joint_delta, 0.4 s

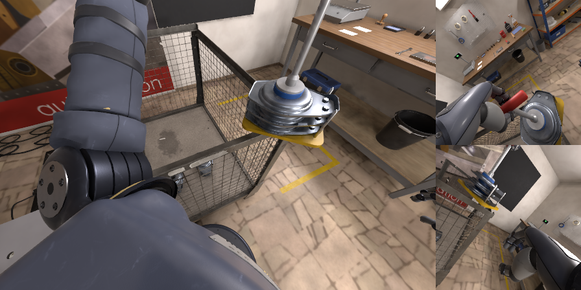R joints -3 56 19 126 92 -59 -22, 460 -275 1003, 33 33 -88, 63 62 47, 30, tips 15 24 125, 24 69 125, 6 69 125, -10 40 66, -21 39 60. L joints 126 33 -74 84 98 -96 33, 507 118 1323, 0 0 -100, -91 40 0, 9, tips 17 -39 122, 22 -64 125, 4 -62 125, -10 -43 56, -22 -42 51. Torso joints 655. Base. Head 38 54. Camera 113 45 1357, 46 36 -81, 62 -79 0

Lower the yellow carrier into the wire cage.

R494498507507498500502499t500500500i500500500m500500500r500500500l500500500 L512499505495502492501491t503469482i499519492m502516491r500501500l501501501 T501 B509500470
